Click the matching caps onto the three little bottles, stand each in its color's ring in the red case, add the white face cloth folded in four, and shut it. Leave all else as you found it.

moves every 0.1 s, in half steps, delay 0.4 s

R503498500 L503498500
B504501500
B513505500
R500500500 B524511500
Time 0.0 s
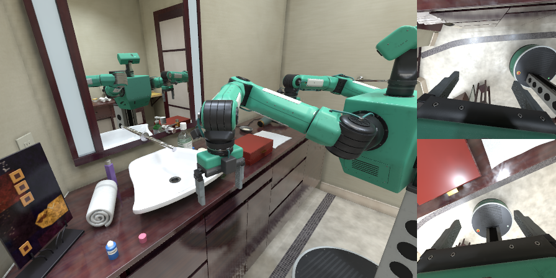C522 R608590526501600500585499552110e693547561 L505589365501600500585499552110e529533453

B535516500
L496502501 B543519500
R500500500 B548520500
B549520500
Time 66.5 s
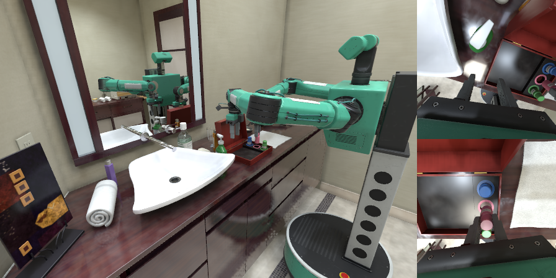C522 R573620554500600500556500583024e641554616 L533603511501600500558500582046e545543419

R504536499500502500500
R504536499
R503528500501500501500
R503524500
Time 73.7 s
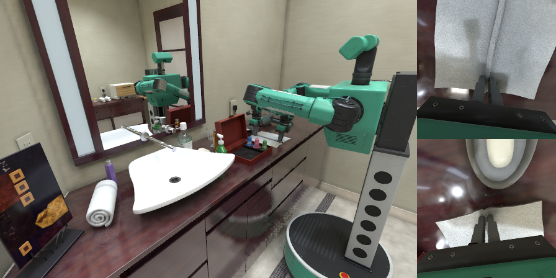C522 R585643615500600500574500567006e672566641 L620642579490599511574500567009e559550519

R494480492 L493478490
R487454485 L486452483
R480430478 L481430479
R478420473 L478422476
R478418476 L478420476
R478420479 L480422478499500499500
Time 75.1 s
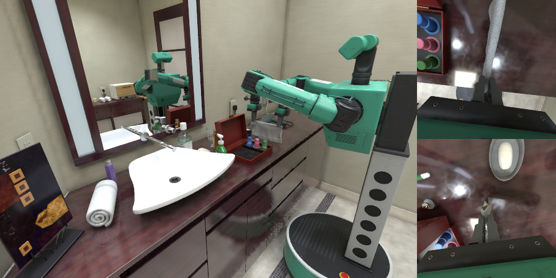C522 R582615612500600500574500567006e673554640 L617614575491599510574500567009e558533511

R547552540501500499500 L547552540
R543554536 L543556536
R534550528 L534550528
R524538521 L526540519e529522528
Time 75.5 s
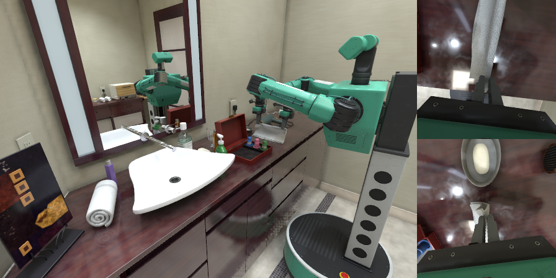C522 R594624623500600500574501567006e685558646 L628624587490599510574501567009e568540525

R519530515 L519532512e521520521
R514522508 L513522510
R507512504 L507512504
R503504500 L503504500
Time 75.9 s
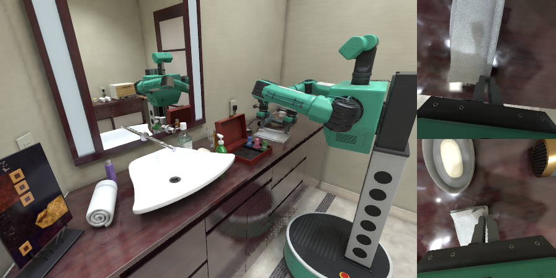C522 R602636631500600500574500567006e692563648 L637635594491599510574500567009e575547534

hold
hold
hold
hold
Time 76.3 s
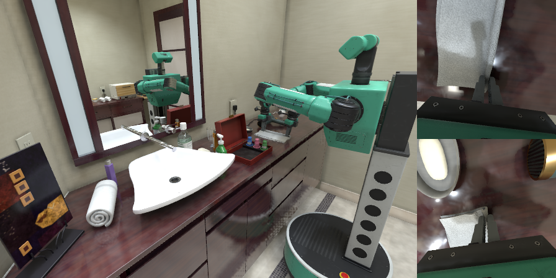C522 R605640633500600500574500567006e694564649 L639640597491599510574500567009e577550536

R501496499500500500529 L500496497500500500527
hold
R500494497 L500496497
L500496497
L500496497
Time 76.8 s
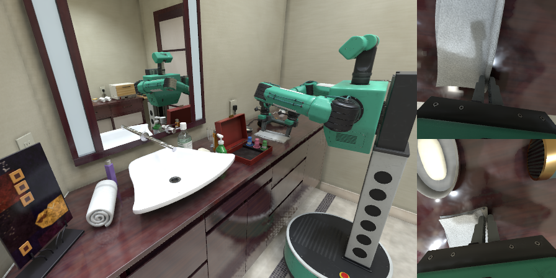C522 R605640633500600500574500567016e694564649 L640639596491599510574500567017e577550536

R500492497 L499490499
R504470499 L493466502
R513446504 L489444503500494500500
R541432518 L484450502500474497500
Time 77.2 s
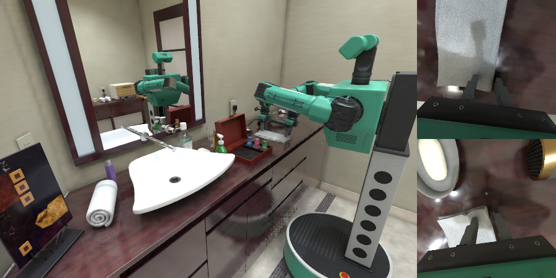C522 R605640633500600500574500567035e694564649 L639639596491599510574500567036e577550536

R573432534 L480470503501456496500
R591442544e592474509 L479482507501448496500
R598448548e602480504 L475486509500446494500
R598450548e602484499 L469490509500446494500
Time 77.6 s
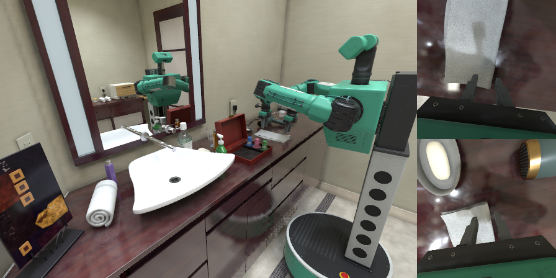C522 R609630635500600500574500567035e700560650 L637630597491599509568499573036e576545534

R598452548 L468490508500444494500
R600452547 L469490509501444496500
R601450548 L472490509501446496500
R598452548 L470490510501446496500
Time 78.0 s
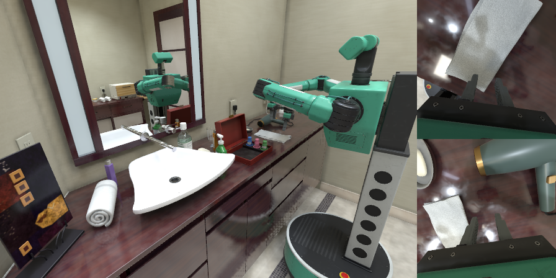C522 R629619646499600500574501567035e722555651 L631627600492599505534498594036e574545532

R593454545 L469490509500446494500e494496494
R575462537501500499500 L469490509500446494500
R554472525 L469490509503446494500
R528484511 L470492510503446494500
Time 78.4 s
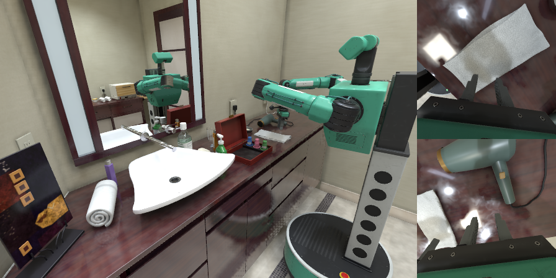C522 R651608657499600500574501567035e744555647 L625626602494600502492497600036e572545531

L470492510500448494500
R501498499 L476492507500458497500
L483494506500470497500
L493494502501484499500
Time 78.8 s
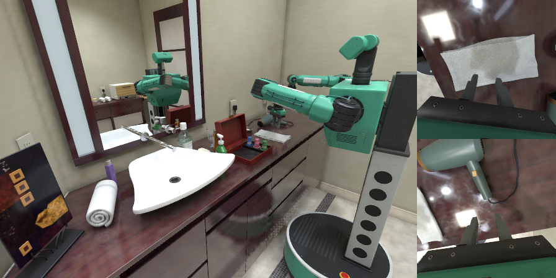C522 R663603663500600500574500567035e754556644 L618624605498600501453498588036e570544529

L497496497
hold
L500498497500500500500
hold
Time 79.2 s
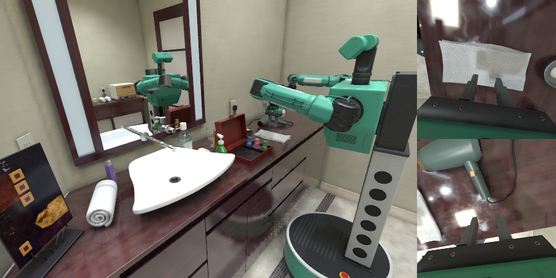C522 R664603663500600500574500567035e754556644 L614623607500600500433500574036e569544528

hold
R499498496
hold
R499496496
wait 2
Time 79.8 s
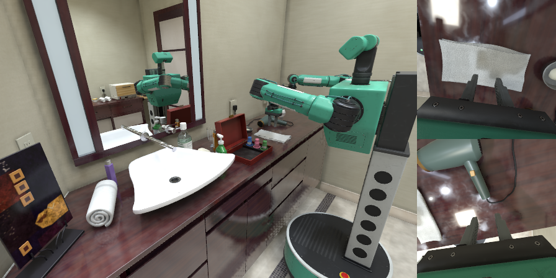C522 R664603663500600500574500567035e754556644 L614623607500600500433500574036e569544528

hold
L508534494
L517568491500498500500
L517578491
L511566494
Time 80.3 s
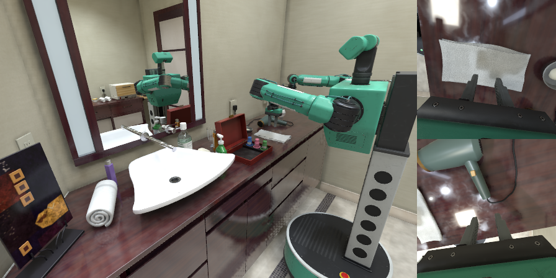C522 R663602663500600500574500567035e754556644 L614623607500600500433500574036e569544528

L507548496
L503528497
L500510497
hold
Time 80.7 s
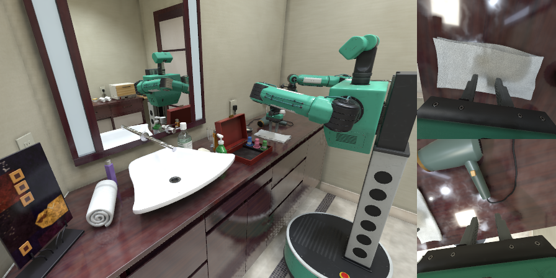C522 R663603663500600500574500567035e754556644 L617637606500600499432500573036e570552531

hold
hold
L499502496
L499504496
